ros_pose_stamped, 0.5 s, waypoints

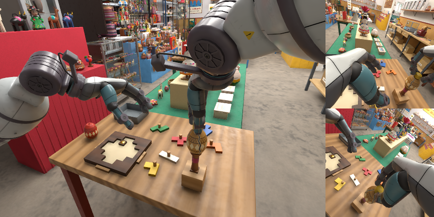R 653 -232 224, 1 0 -100, 93 36 1, 22, tips 22 36 153, 34 77 155, 9 79 154. L 626 -56 221, 9 -69 -71, -99 -12 0, 82, tips 21 -7 153, 33 -109 155, 9 -109 154. Base. Camera 275 -347 470, 77 45 -46, 48 -87 -4
right_pose: {position: {x: 0.6529, y: -0.2323, z: 0.2239}, orientation: {x: 0.565, y: 0.825, z: 0.002, w: 0.002}}
right_gripper: {position: 0.0217}
right_thumb: {thumb_x: 0.0216, thumb_y: 0.0358, thumb_z: 0.1531}
right_index: {index_x: 0.0342, index_y: 0.0769, index_z: 0.1546}
right_middle: {middle_x: 0.0089, middle_y: 0.0790, middle_z: 0.1542}
left_pose: {position: {x: 0.6260, y: -0.0555, z: 0.2212}, orientation: {x: 0.693, y: -0.613, z: 0.284, w: 0.249}}
left_gripper: {position: 0.0822}
left_thumb: {thumb_x: 0.0214, thumb_y: -0.0066, thumb_z: 0.1534}
left_index: {index_x: 0.0334, index_y: -0.1092, index_z: 0.1547}
left_middle: {middle_x: 0.0088, middle_y: -0.1092, middle_z: 0.1543}
base: {forward: 0.0000, left: 0.0000, turn_left: 0.000}

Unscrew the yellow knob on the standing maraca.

right_pose: {position: {x: 0.6536, y: -0.2323, z: 0.2230}, orientation: {x: 0.864, y: 0.503, z: 0.000, w: 0.000}}
right_gripper: {position: 0.0407}
right_thumb: {thumb_x: 0.0212, thumb_y: 0.0277, thumb_z: 0.1530}
right_index: {index_x: 0.0342, index_y: 0.0889, index_z: 0.1546}
right_middle: {middle_x: 0.0089, middle_y: 0.0880, middle_z: 0.1543}
left_pose: {position: {x: 0.6262, y: -0.0555, z: 0.2211}, orientation: {x: 0.693, y: -0.613, z: 0.284, w: 0.250}}
left_gripper: {position: 0.0825}
left_thumb: {thumb_x: 0.0216, thumb_y: -0.0063, thumb_z: 0.1534}
left_index: {index_x: 0.0334, index_y: -0.1094, index_z: 0.1547}
left_middle: {middle_x: 0.0088, middle_y: -0.1094, middle_z: 0.1546}
base: {forward: -0.0001, left: 0.0000, turn_left: 0.000}
